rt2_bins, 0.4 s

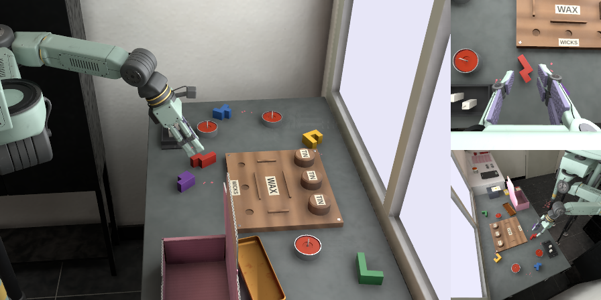R 630 91 835, 43 -21 -88, -35 -94 5, 45. Base. Camera 237 -954 1672, 33 72 -61, 91 -42 0

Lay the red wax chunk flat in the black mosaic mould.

0 129 123 130 137 143 182 160 128 128 128
